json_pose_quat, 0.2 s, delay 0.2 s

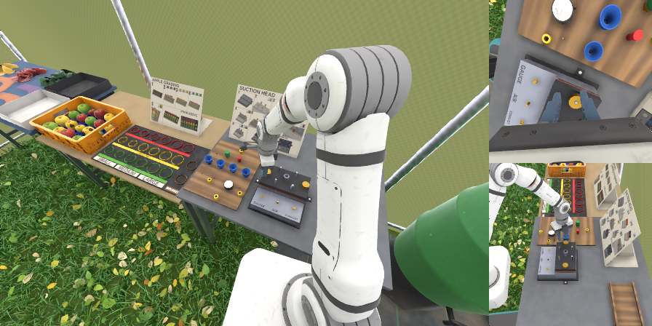R 476 232 126, 0 0 -100, 93 37 0, 33. Base. Camera -3 172 737, 62 19 -76, 29 -96 0
{"arm": {"position": [0.476, 0.232, 0.126], "rotation": [0.002, 0.560, 0.829, 0.000], "gripper": 0.033}, "base": [0.000, 0.000, 0.000]}

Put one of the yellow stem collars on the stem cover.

{"arm": {"position": [0.441, 0.268, 0.116], "rotation": [0.000, 0.440, 0.898, -0.003]}}
